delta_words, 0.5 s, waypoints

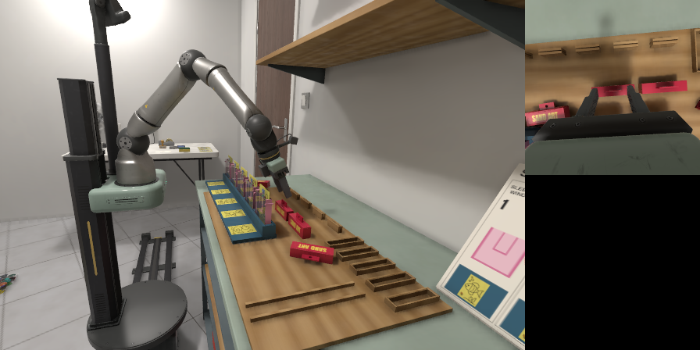R 78 269 823, 39 91 12, 31 0 -95, 53. Base. Camera 364, 1 26 97, 100 -3 0

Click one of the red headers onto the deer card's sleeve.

R down 35 tipaway 0 B500500500
